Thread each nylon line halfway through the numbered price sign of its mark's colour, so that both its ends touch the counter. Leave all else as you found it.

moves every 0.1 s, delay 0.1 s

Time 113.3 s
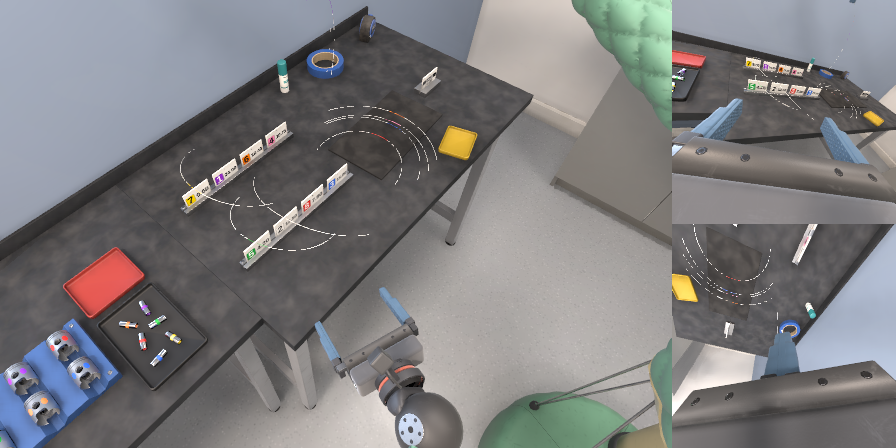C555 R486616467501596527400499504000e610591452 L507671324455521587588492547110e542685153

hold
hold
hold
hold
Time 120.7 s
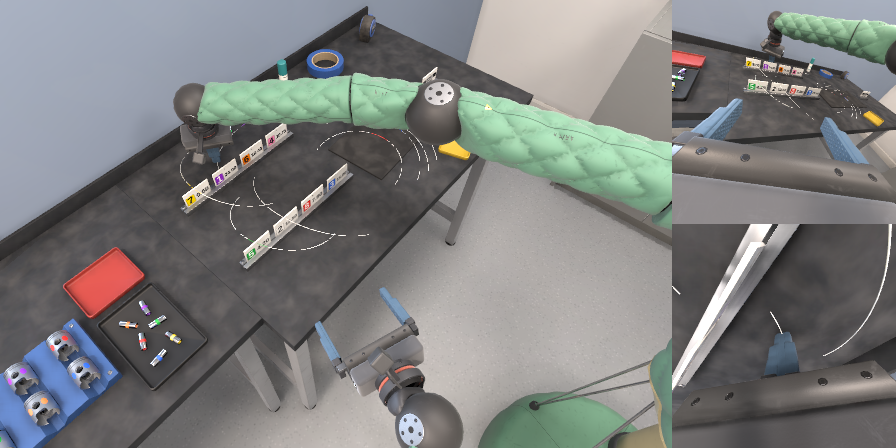C555 R423709443495598521403500476000e550637405 L507671324455521587588492547110e542685153

R502485495505493502500
R503479495506491503500e505488508 Le499499501
R502475492508488504500
R502476490509487504500
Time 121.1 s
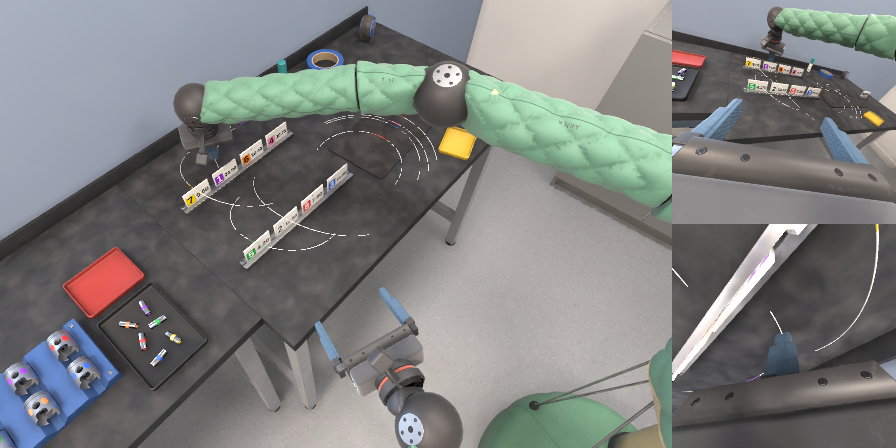C555 R423702441488595528407499464000e556629414 L507671324455521587588492547110e542685153

R501480489508486504500
R501483489507488503500
R502488492506491502500
R502490493504494502500
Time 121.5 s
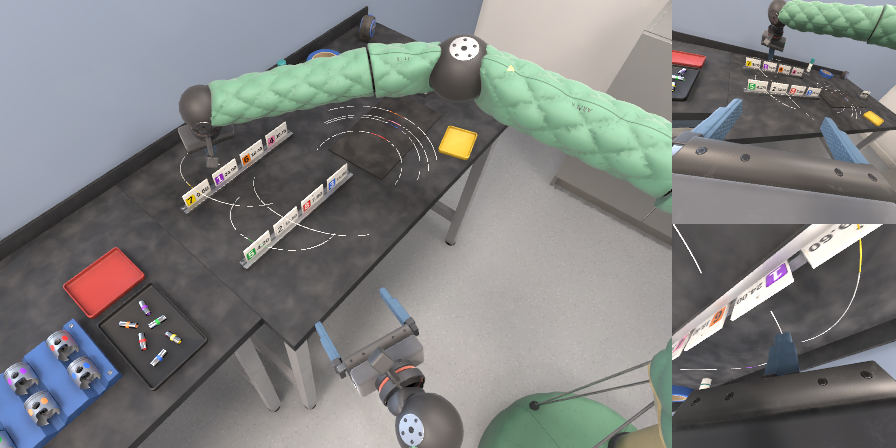C555 R423696437478591536414499449000e561623421 L507671324455521587588492547110e542685153

hold
hold
R501497499500499500500
hold
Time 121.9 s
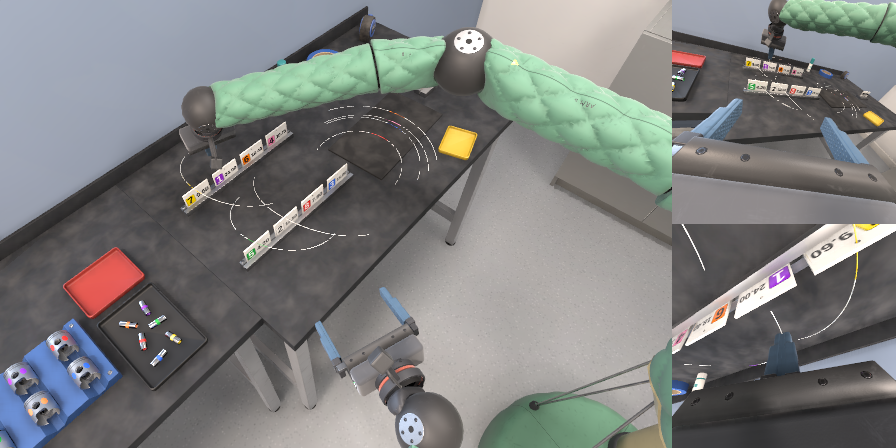C555 R423695437476590536416499446000e563622422 L507671324455521587588492547110e542685153

hold
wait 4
R500497499
hold
hold
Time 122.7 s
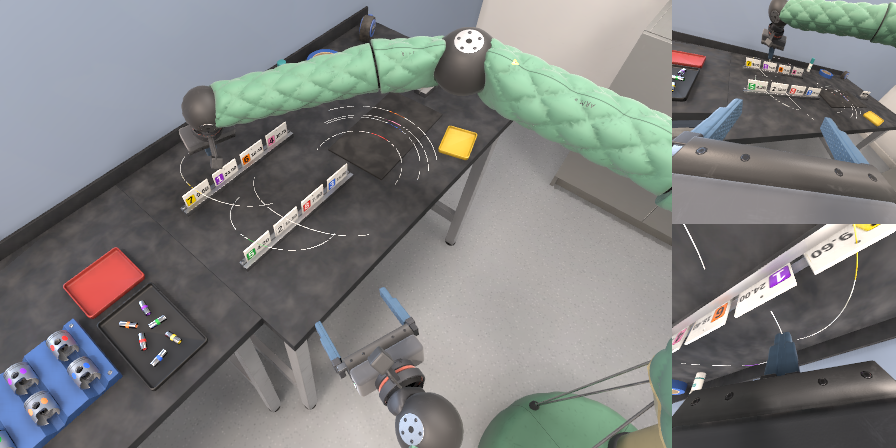C555 R423695437476590536416499446000e562622422 L507671324455521587588492547110e542685153

R502498499
hold
R503499498
R504500496
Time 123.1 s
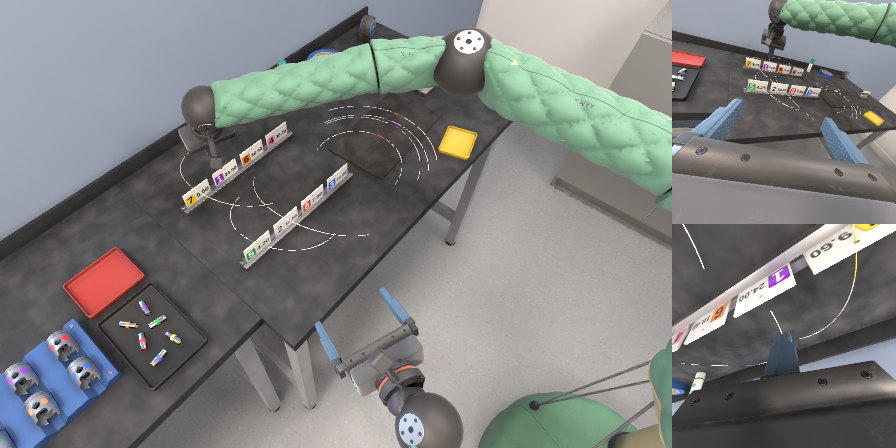C555 R423695437476590536416499446000e563622422 L507671324455521587588492547110e542685153

R506501495
R506501495
R506500496
R504498495
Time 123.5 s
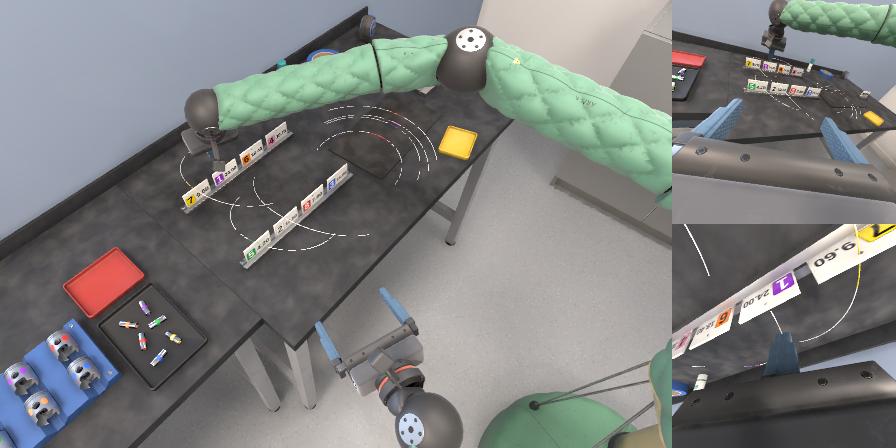C555 R425696435476590536416499446000e564622424 L507671324455521587588492547110e542685153

R504496496e492501491
R505497495499500499500e492503491
R507499493496500497500
R509503491492500495500
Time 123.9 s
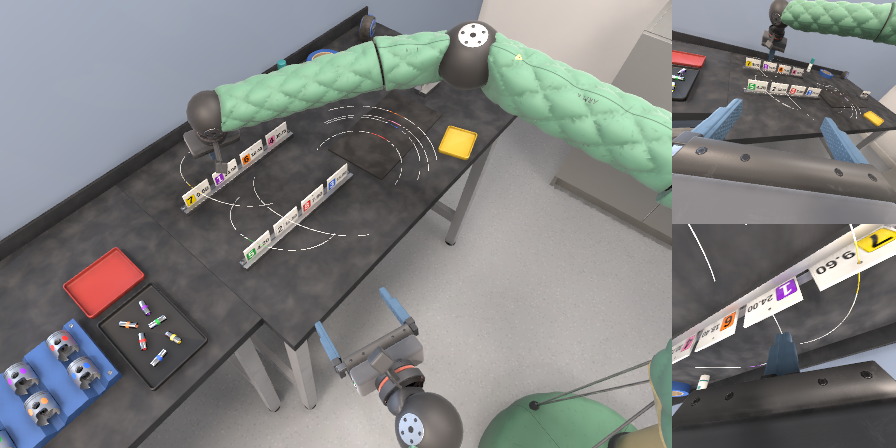C555 R427696434477591535416500446000e565621424 L507671324455521587588492547110e542685153

R509503490488500492500
R509503490486500491500
R507501490488500493500
R506500492491500495500
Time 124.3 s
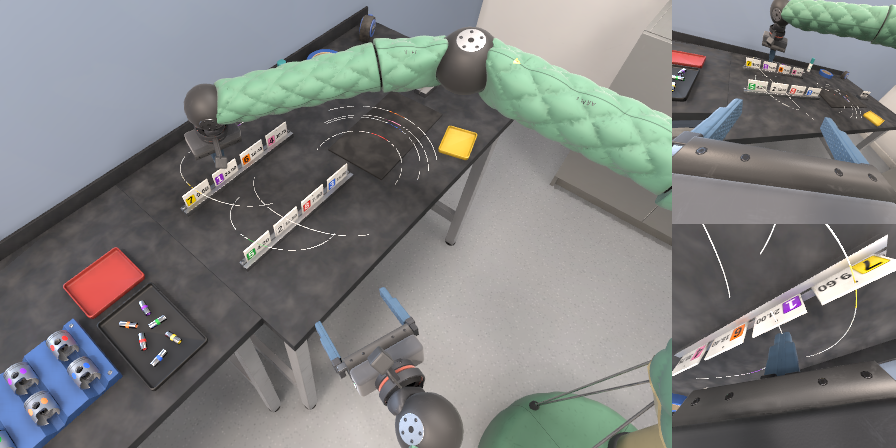C555 R430698430487597519416500446000e563625423 L507671324455521587588492547110e542685153

hold
hold
hold
R501498499500500500510
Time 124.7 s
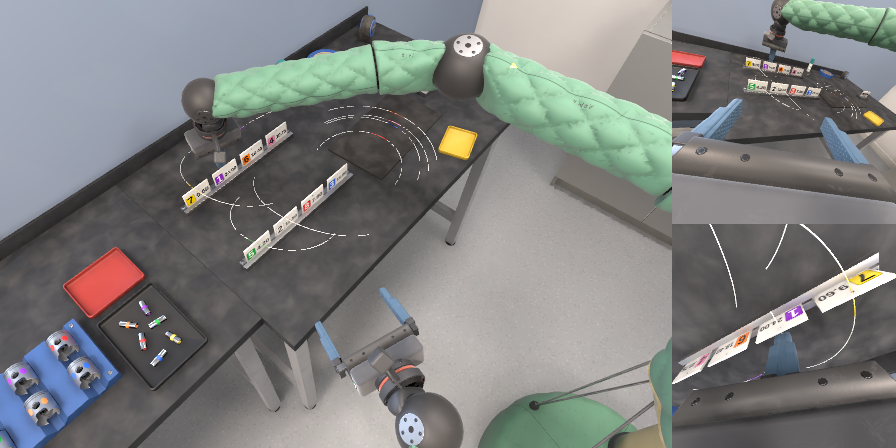C555 R430698429490599514416499446000e563625423 L507671324455521587588492547110e542685153

hold
hold
hold
R502496500500501500528
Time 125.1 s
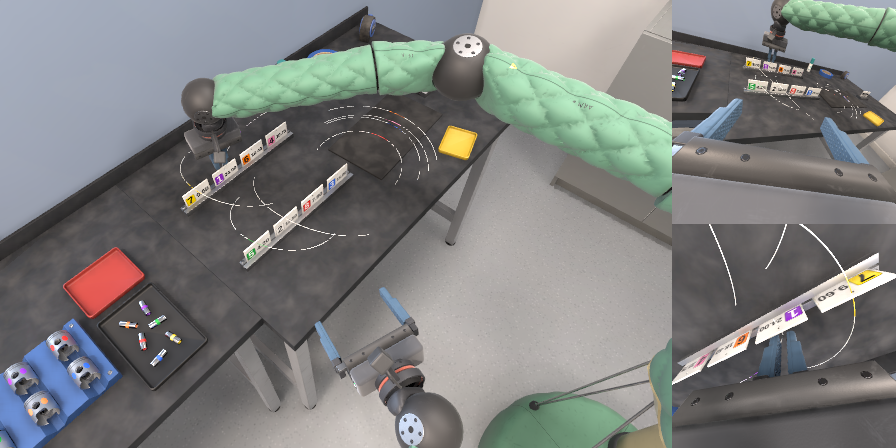C555 R430699429490599514416499446010e563626423 L507671324455521587588492547110e542685153

R501492500
R501487499501500500500
R502482497502498501500
R504481496503495502500
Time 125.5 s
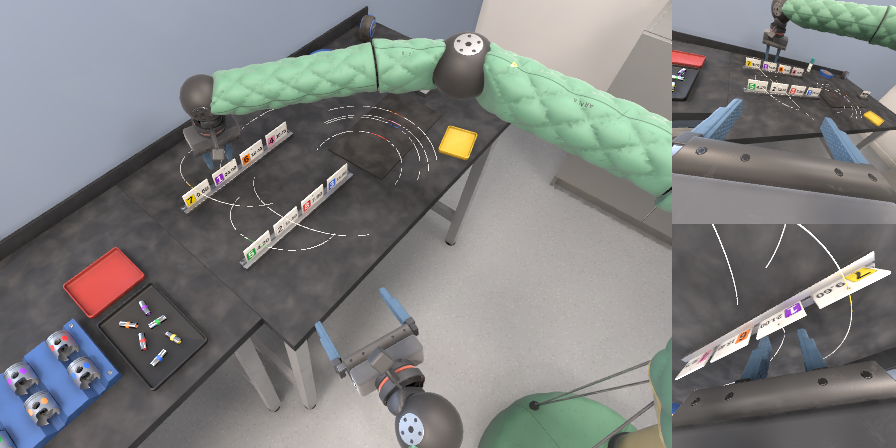C555 R430695429490598515416500445038e563624423 L507671324455521587588492547110e542685153

R508486491505491504500e507494506
R512493486507487506500e511493512
R514497485508485507500e515494515
R513500485508486507500
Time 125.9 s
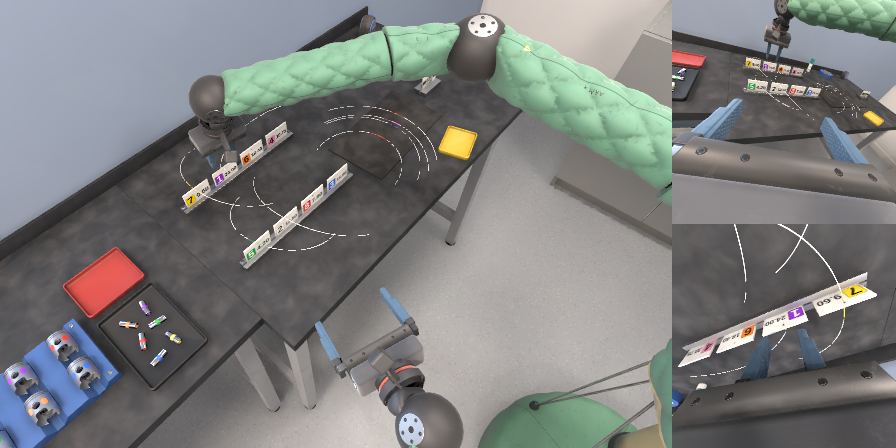C555 R434692425479596521426499432038e571619431 L507671324455521587588492547110e542684153

R510506488505490505500
R506513492503494503500
R503515496501497501500
R501511498
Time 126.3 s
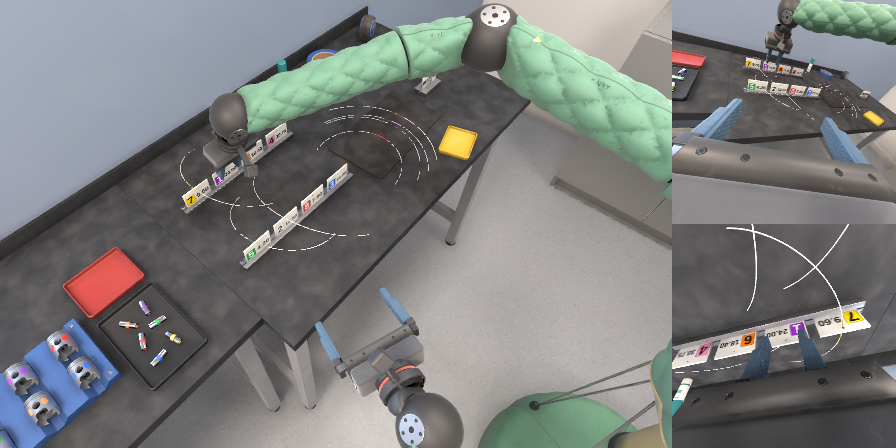C555 R437697421472593524434499425038e575620435 L507671324455521587588492547110e542684153

R501504499
hold
R502498499
hold
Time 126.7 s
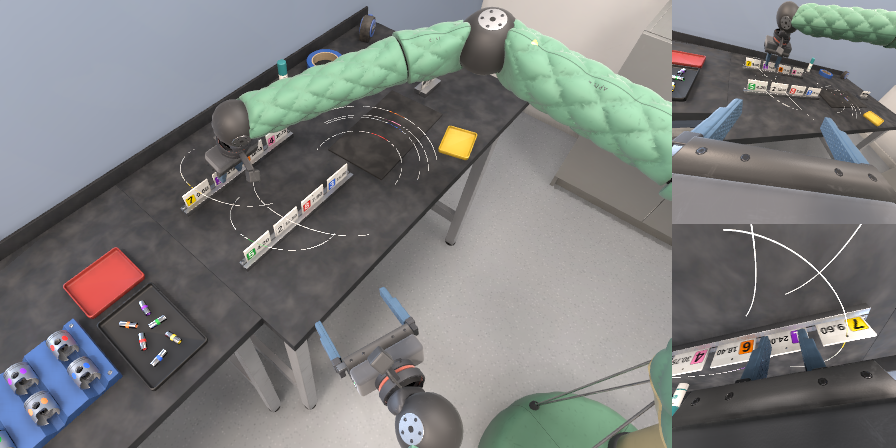C555 R437698422472593523434499425038e575620435 L507671324455521587588492547110e542684153

R501498499500500499492
R500497499497500496500
R499497500494500493500
R498497500492500492500
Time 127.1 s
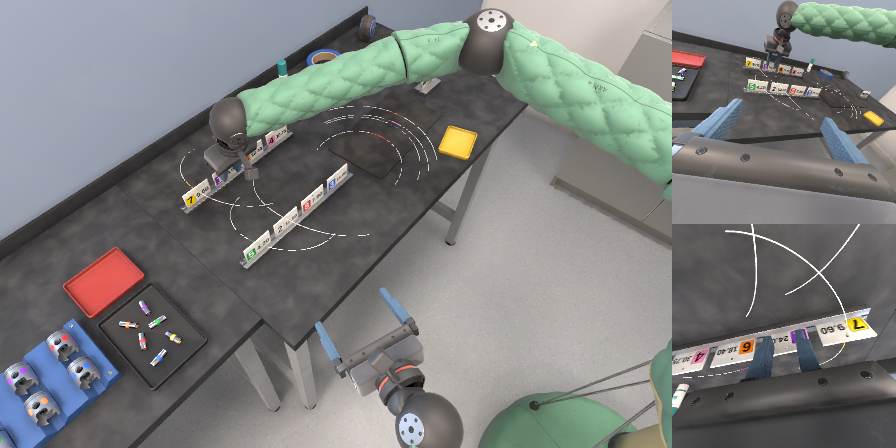C555 R437698422477595519434499425030e573621433 L507671324455521587588492547110e542684153

R498497500493500492500
R499497499496500495500
R501497499
hold
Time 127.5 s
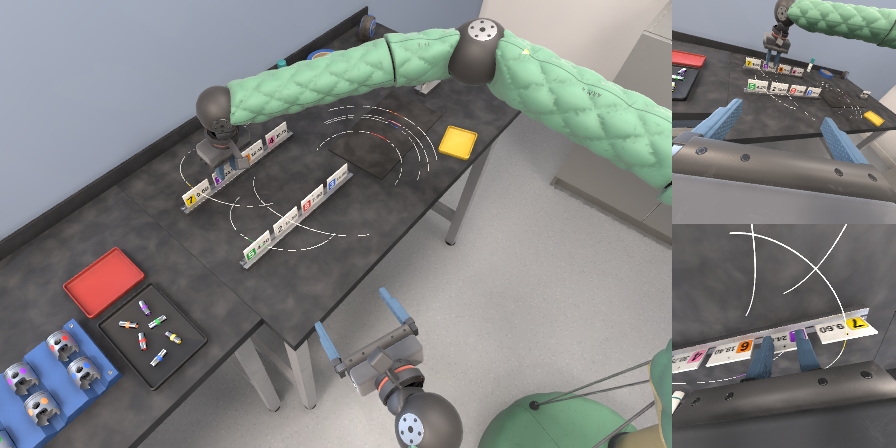C555 R436698422485598513434499425030e570623430 L507671324455521587588492547110e542684153

R502497499500500500470
R501498499
hold
hold
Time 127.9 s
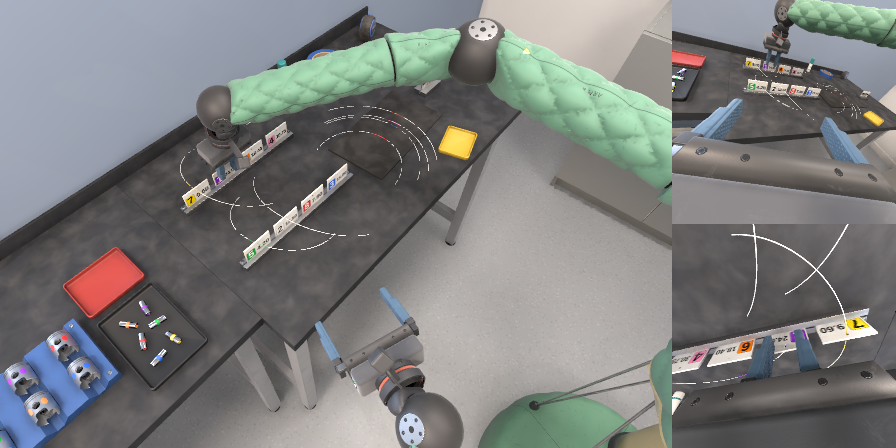C555 R436698422485598513434499425007e570623430 L507671324455521587588492547110e542684153

hold
hold
R502498498
R505497497501498501500
R509497494502495503500e502499502
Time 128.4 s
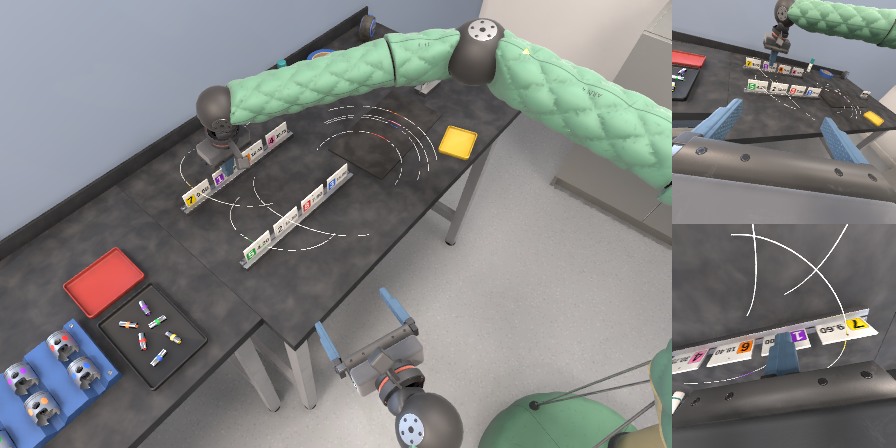C555 R436698422485598513434499425000e570623431 L507671324455521587588492547110e542684153

R515497491503490504500
R520496487504486506500
R525496486504484507500
R527498486504483507500
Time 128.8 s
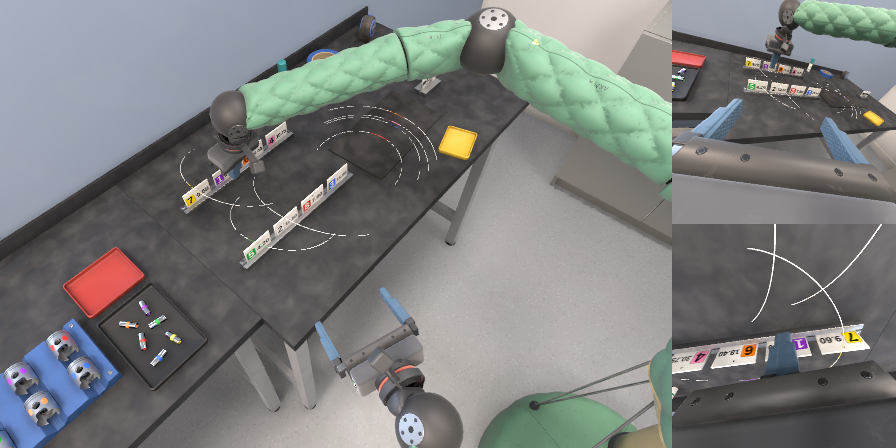C555 R442697418476596514446499416000e580620439 L507671324455521587588492547110e542684153

R528499487504482507500
R529500488504482508500e527504520
R529501491503483508500e530503520
R530501493502483508500
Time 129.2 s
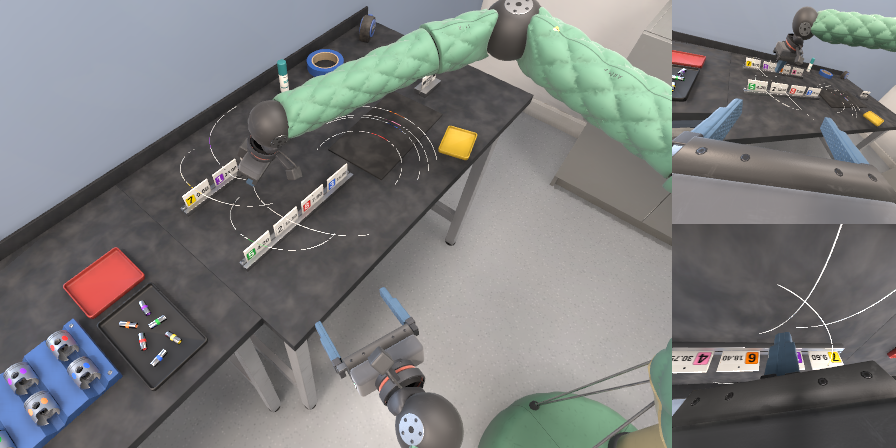C555 R454698413462592512469500405000e594620450 L507671324455521587588492547110e542684153

R530503494501483508500
R530505496501482508500
R530505498500482508500
R530505499500483508500e535509516
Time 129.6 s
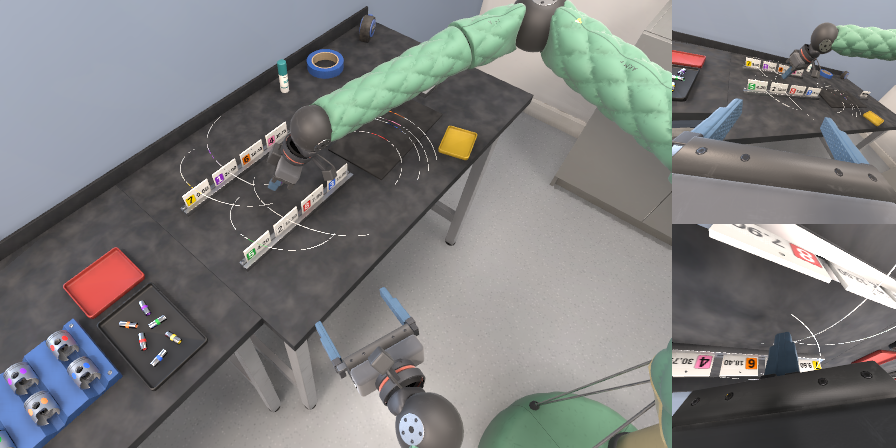C555 R466700412450586503493500400000e610624459 L507671324455521587588492547110e542684153

R530506501499484508500
R526505501499485507500
R520505502499489506500
R513503501500493504500
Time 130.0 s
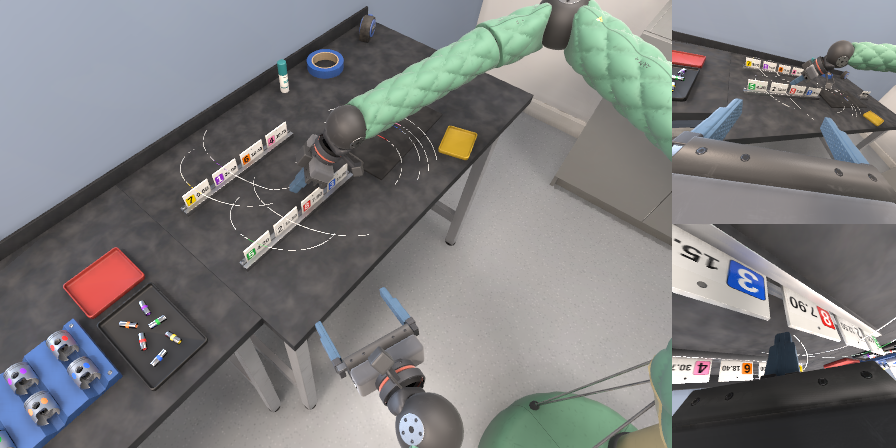C555 R477702413441580490516499401000e625628465 L507671324455521587588492547110e542684153

hold
R502498499500499500514
hold
hold
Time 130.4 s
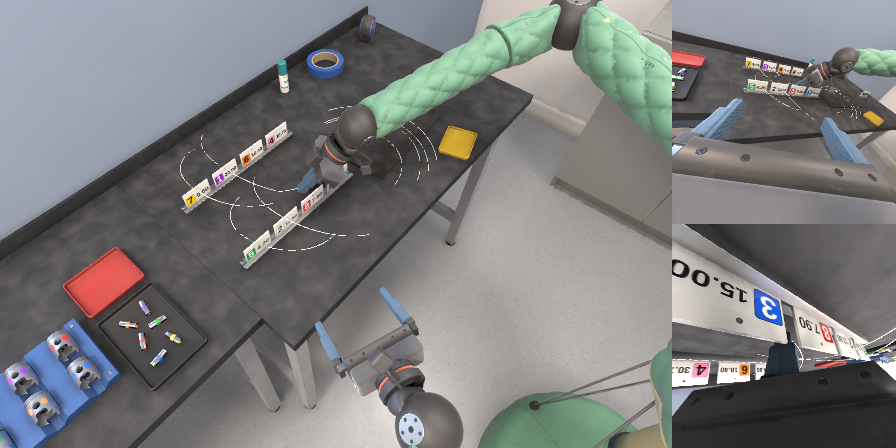C555 R479703413440579488520500402002e627628465 L507671324455521587588492547110e542684153

hold
R501498499
hold
hold
hold
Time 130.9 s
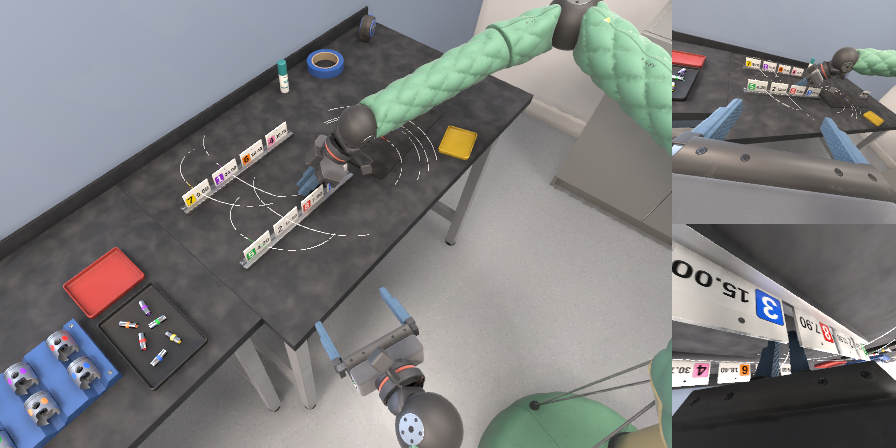C555 R479703413440579487520499402014e627628465 L507671324455521587588492547110e542684153

hold
hold
R500499499
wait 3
R502492499
R503484499500501500500
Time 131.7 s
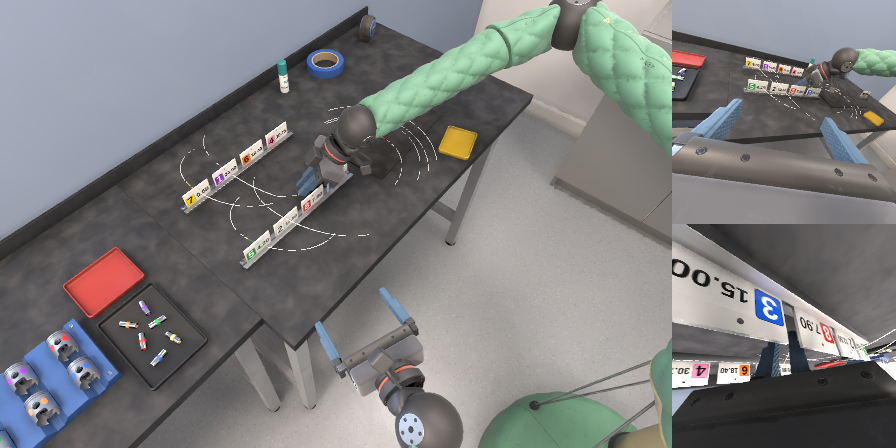C555 R479704413440579487520499402014e627628465 L507671324455521587588492547110e542684153

R504472500499503500500
R505464501499505499495e501490500
R508466502499509499500e501491500
R511472502498512499500e502492500
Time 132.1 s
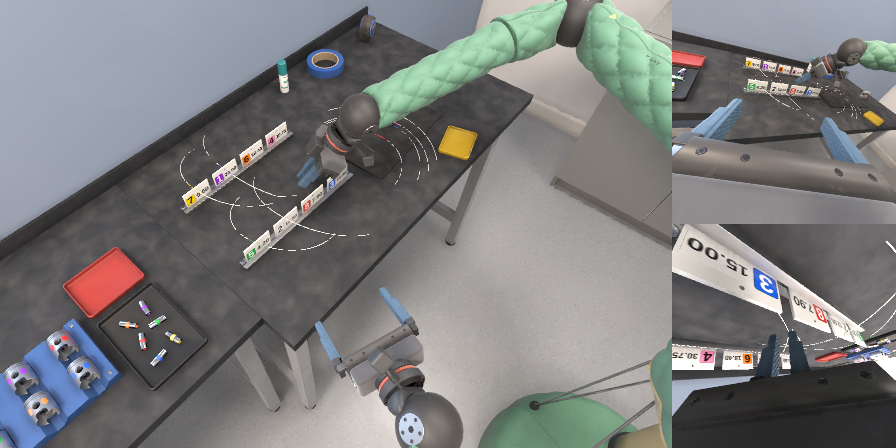C555 R480692414440579490515498401014e630625466 L507671324455521587588492547110e542684153

R514484504498515498500
R516492504497517498500
R517499505497519498500
R519500505497520498500
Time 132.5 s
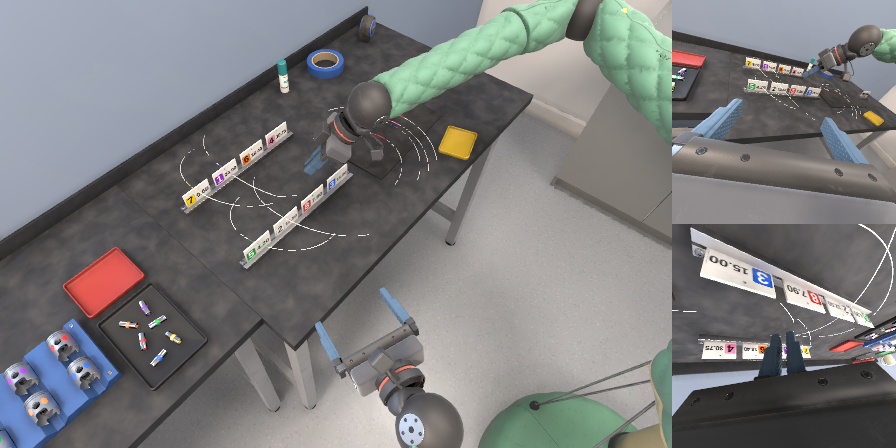C555 R486687416441581500493494400008e634624467 L507671324455521587588492547110e542684153

R519500505498519497500
R519500504497519497500
R518500504497520498500
R519500504497520498500
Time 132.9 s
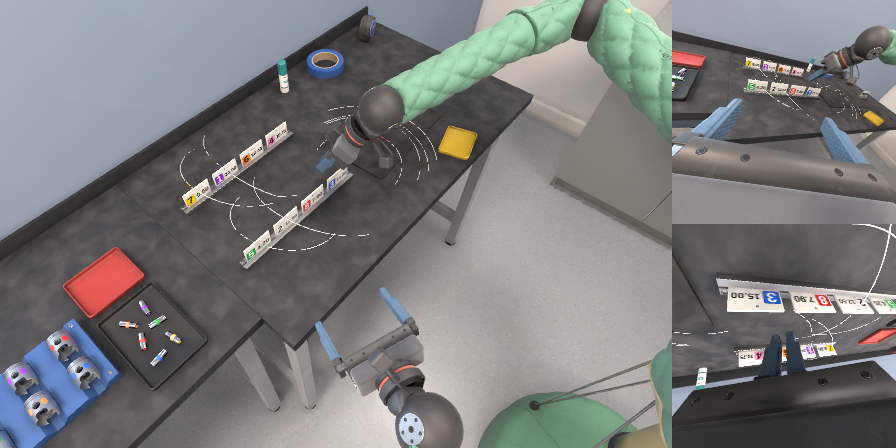C555 R493688418445583512465491407008e636625468 L507671324455521587588492547110e542684153

R519500505497519497500e496498499
R519500505497519497500e496496499
R519500504498519498500
R519500504498519498500
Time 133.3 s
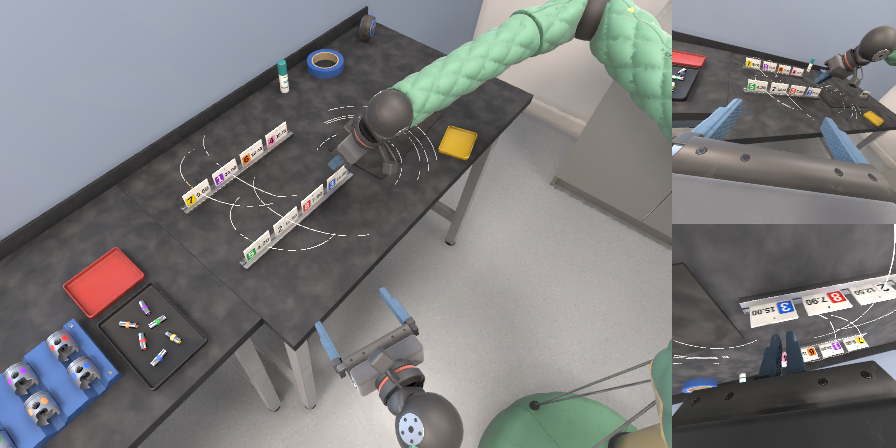C555 R501689421453585523441489420008e637624468 L507671324455521587588492547110e542685153

R519500504497519497500
R520500504497519497500
R520500504497519498500
R520499504497520498500
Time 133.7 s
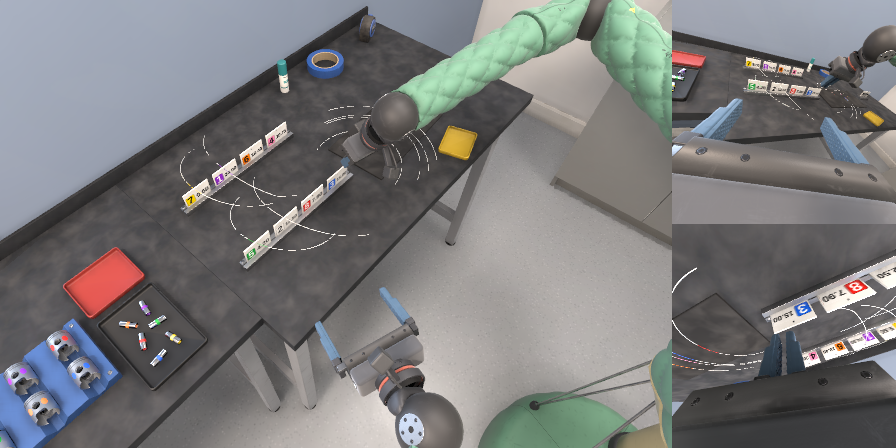C555 R509690423464588531421488440008e638625468 L507671324455521587588492547110e542684153

R519499503497519498500
R520500503498519497500e495496499
R520501503498519497500e495496499
R519499502497520497500
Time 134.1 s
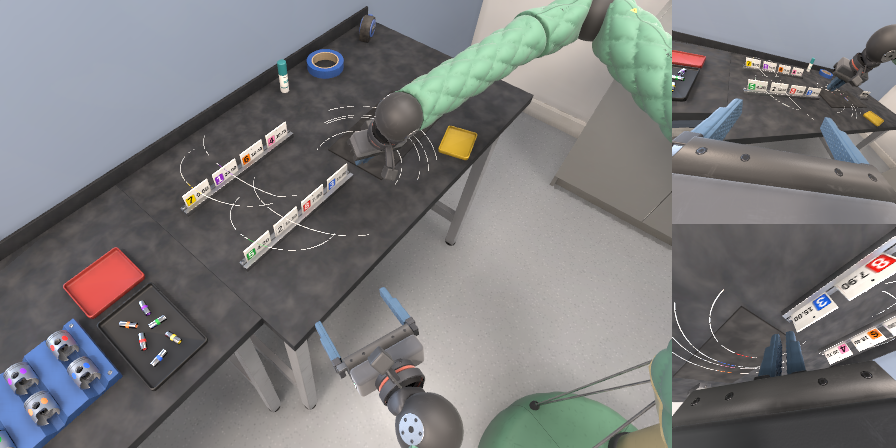C555 R516690425475590535407489464008e639624468 L507671324455521587588492547110e542685153

R520500502497519497500
R520500503497519498500
R520502503497519498500
R520503502497519498500
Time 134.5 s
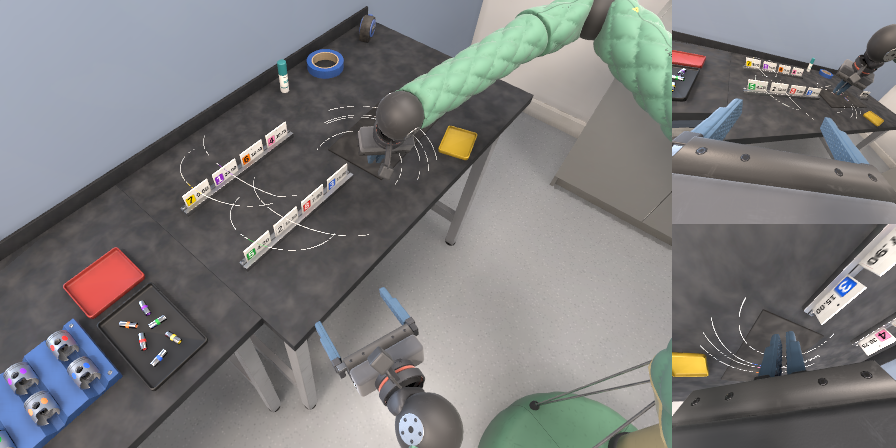C555 R524691426488592536401491491008e640625469 L507671324455521587588492547110e542684153

R520507502497520497500
R520511503497520497500
R520516503497520497500
R520518503497519498500
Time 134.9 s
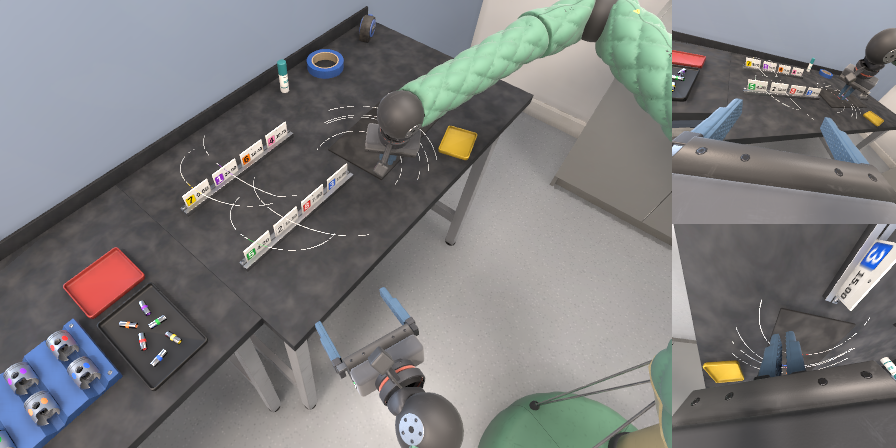C555 R532695428502594533402495519008e642627469 L507671324455521587588492547110e542684153

R518516502498517498500e499502500
R516514502498515498500
R512510501498511499500
R508506500499507499500
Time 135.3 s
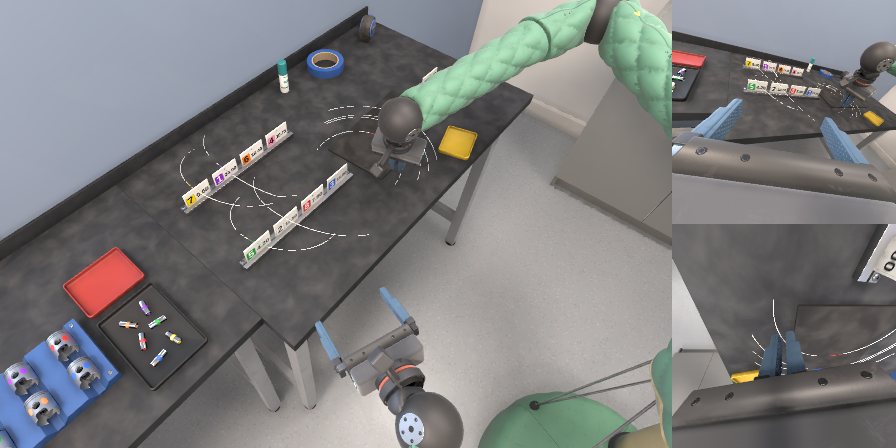C555 R539703429512595529409499542008e644628470 L507671324455521587588492547110e542684153

hold
R501499499500502500500
hold
R501498499500500500500
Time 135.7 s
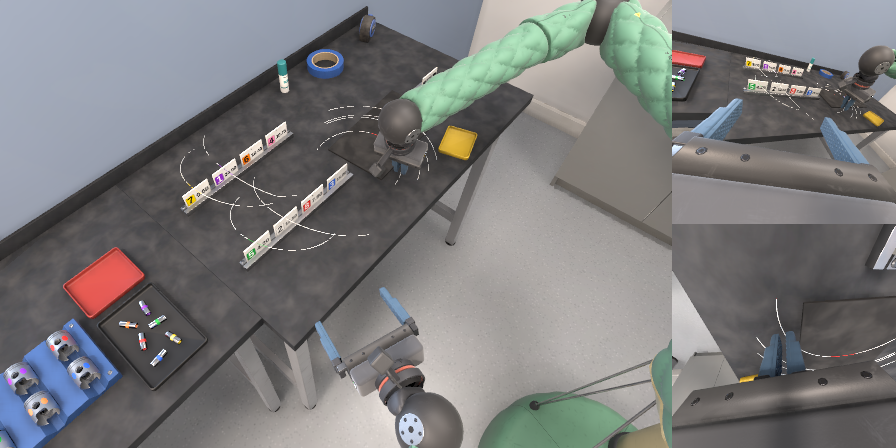C555 R540704429514595527411499546008e644628470 L507671324455521587588492547110e542684153

R501498499500499500500
R501502500500497500500
R502506500500495500500
R503509500500494500500
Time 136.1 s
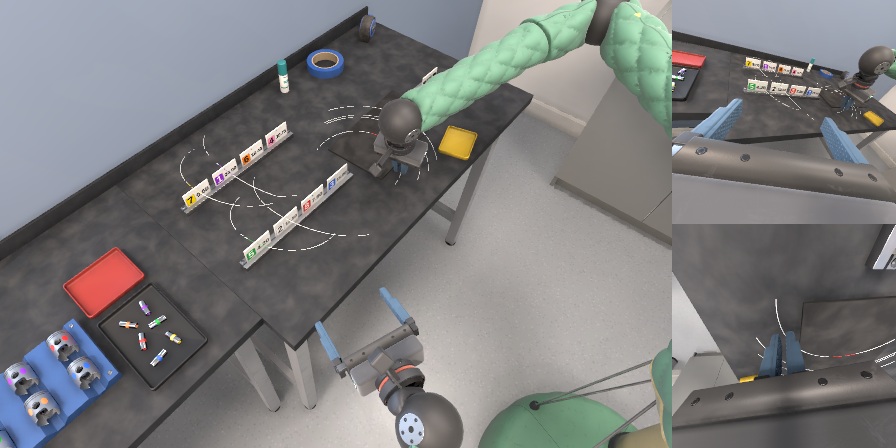C555 R540705430513595528410500544008e645629470 L507671324455521587588492547110e542684153

R502509500500495500500
R501507500
R501503500
hold
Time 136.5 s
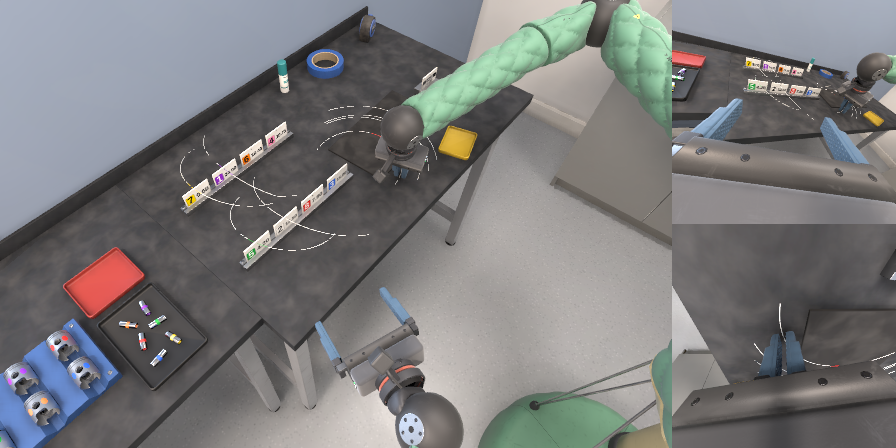C555 R540709430512595528408500539008e645630470 L507671324455521587588492547110e542684153

R501500500500500500492
hold
hold
hold
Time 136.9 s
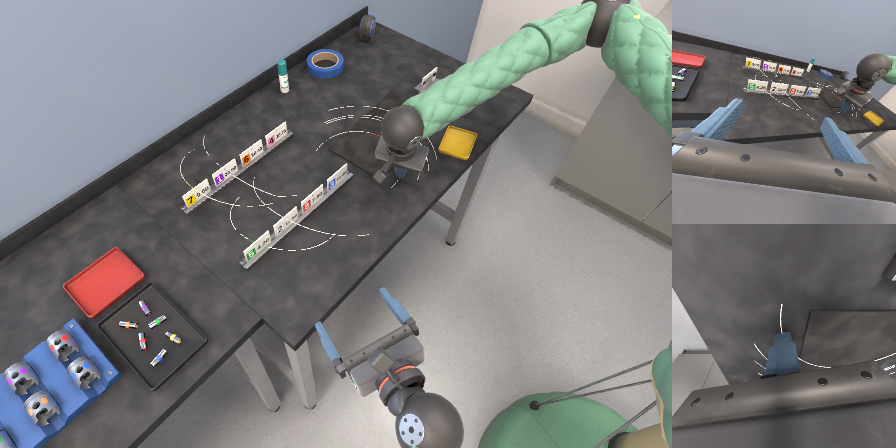C555 R541709430512595528408500539000e645630470 L507671324455521587588492547110e542684153

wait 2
R501496500
R501492500
R500482500501499501500
R500472500501498501500
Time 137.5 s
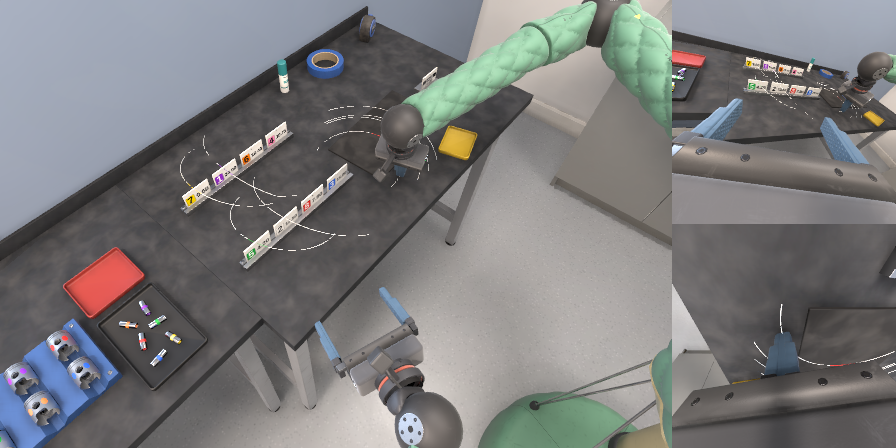C555 R541706430511595528408500538000e646629470 L507671324455521587588492547110e542684153

R499461501500496500500
R498454503500494499500e498490499
R496448506500493500500e499487499
R494446508500492500500
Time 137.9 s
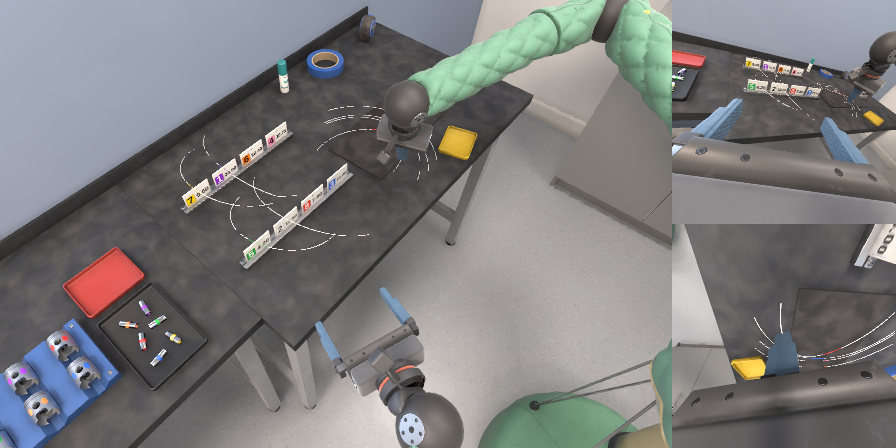C555 R539689432509595529405499531000e648626470 L507671324455521587588492547110e542684153

R492448512500491500500
R488450517500490500500
R484452523500489500500
R481456526501489500500
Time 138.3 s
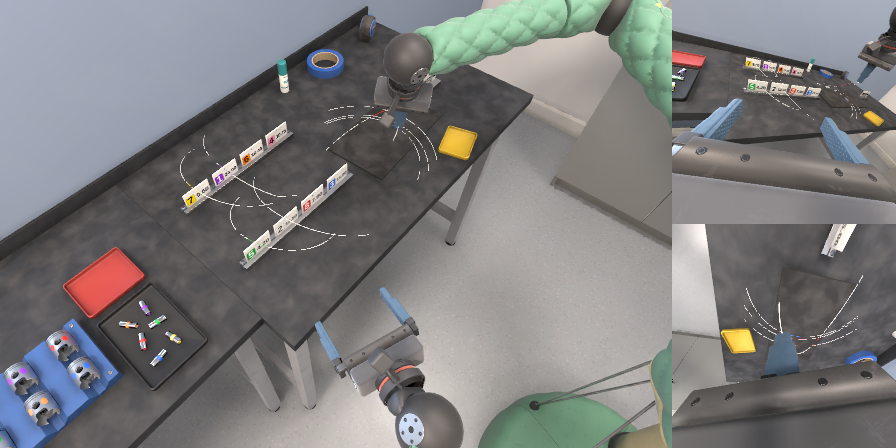C555 R534669439505595529402499518000e649622470 L507671324455521587588492547110e542684153

R479457529501489500500
R478459529501489500500e485488497
R477464526500489500500e482486496
R475470521500489500500
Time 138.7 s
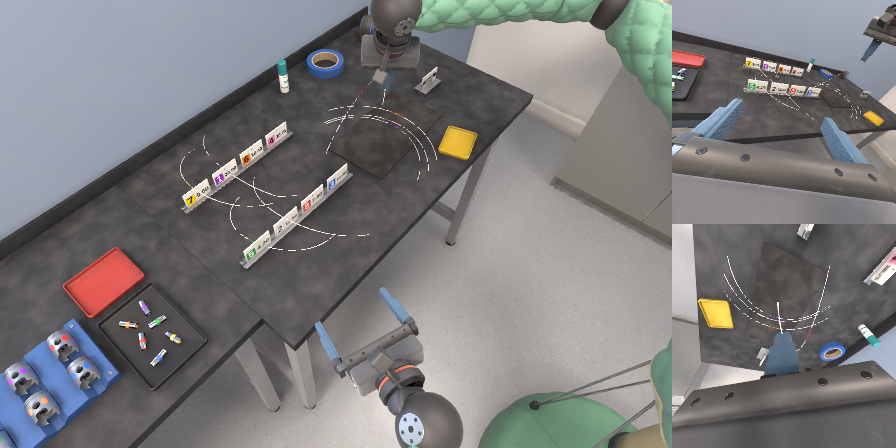C555 R525653451500595530400500502000e645618469 L507671324455521587588492547110e542684153

R474485510501488500500
R472498499501487501500
R470514487501487501500
R468524478500487500500
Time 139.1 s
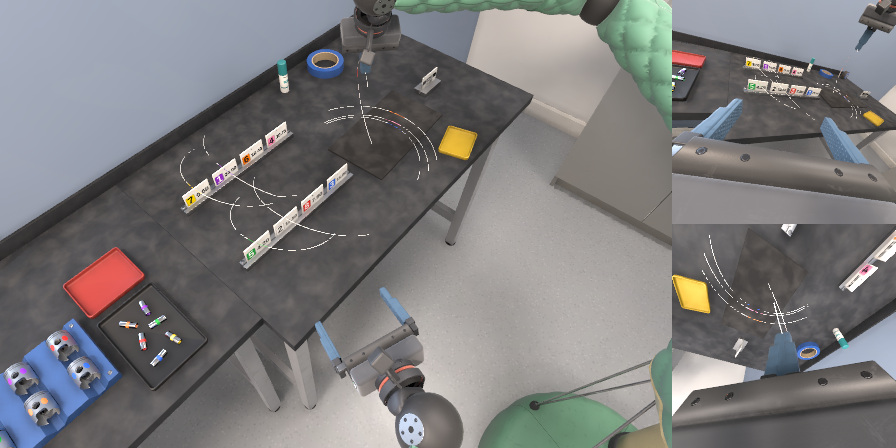C555 R513651452495595530401499484000e637616467 L507671324455521587588492547110e542684153

R467532473500486500500e467500492
R466533471500486501500
R467534470500486501500
R468534471500486500500
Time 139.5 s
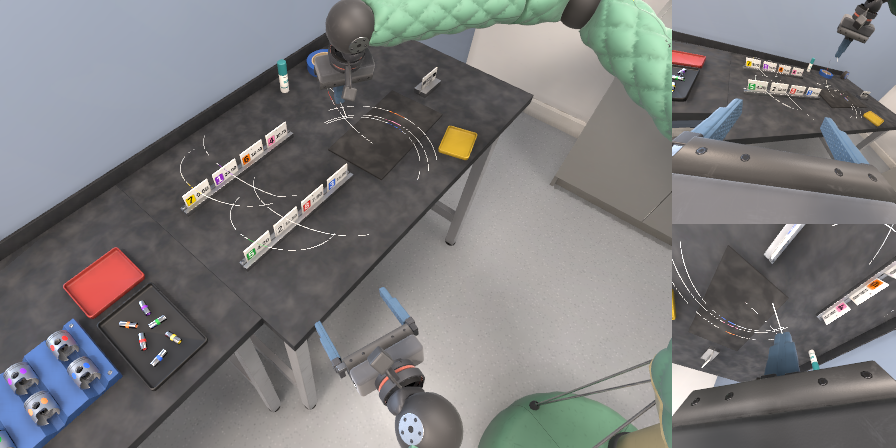C555 R499665441489595528406500465000e626617464 L507671324455521587588492547110e542684153

R467535471500486500500
R467534471500486501500e464506487
R469533471500487501500
R471532471500488501500
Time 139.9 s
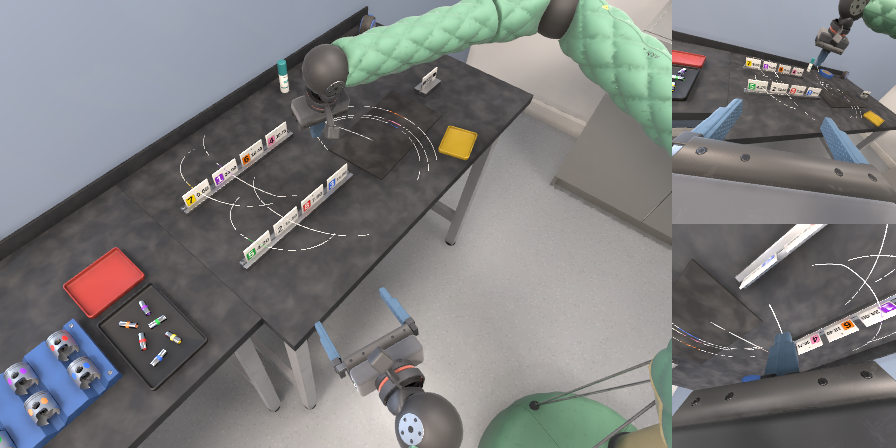C555 R485680429484595526415500448000e613619460 L507671324455521587588492547110e542684153

R475530472500491501500 L501498499
R480527474500493501500
R487521479
R493516483e480506490
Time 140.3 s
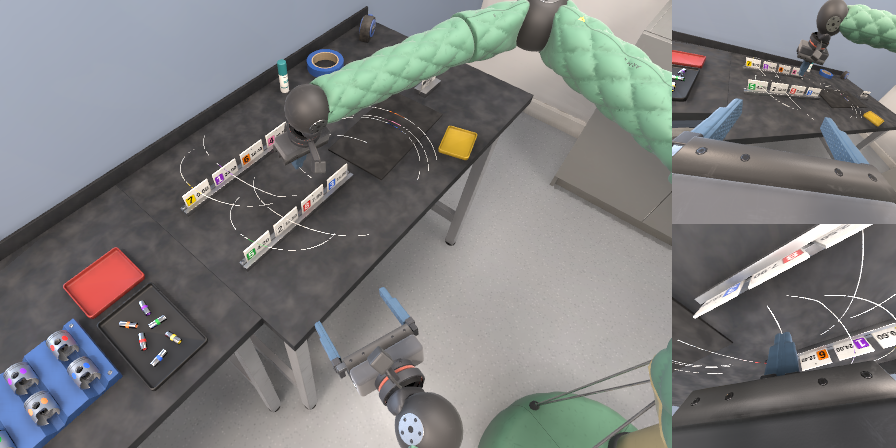C555 R476692419481595524420499439000e603623455 L507671324455521587588492547110e542684153

R497510488e485503492
R499505492
R500500497500501500500
R501498498
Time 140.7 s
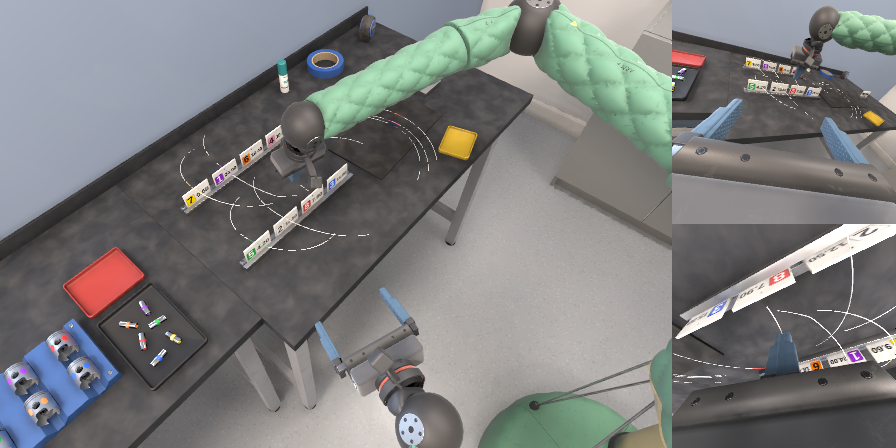C555 R475696416481595524420499440000e600623454 L507671324455521587588492547110e542684153

R501498499
hold
R501498499
R502498497
R504499495
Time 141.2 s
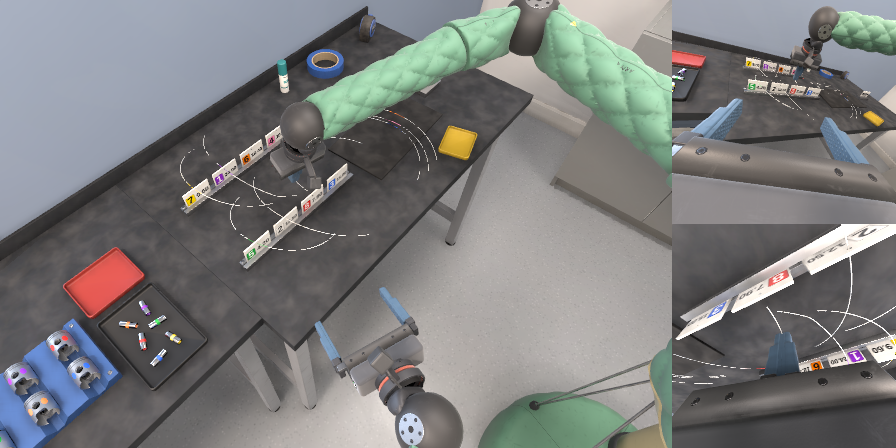C555 R475696415481595524420499440000e600623454 L507671324455521587588492547110e542684153

R505498494
R505498494
R504496495
R504496496
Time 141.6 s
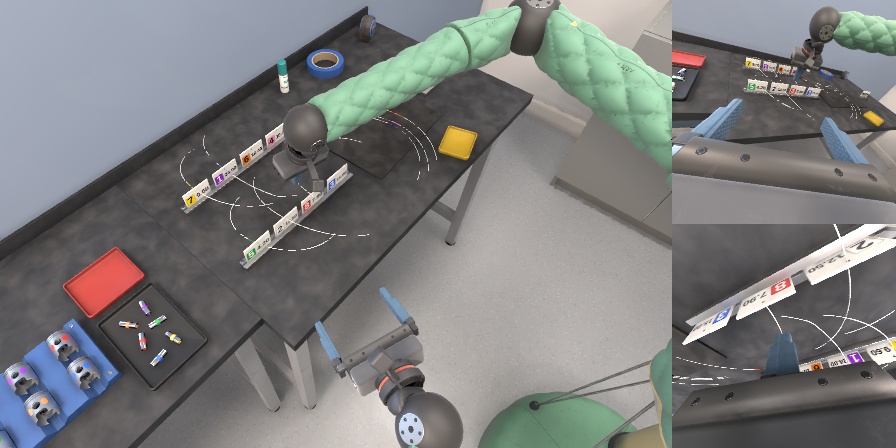C555 R477696413481595524420499440000e601623454 L507671324455521587588492547110e542684153

R503495496
R504496496500499499500
R504499495498496498500
R505502494496492496500
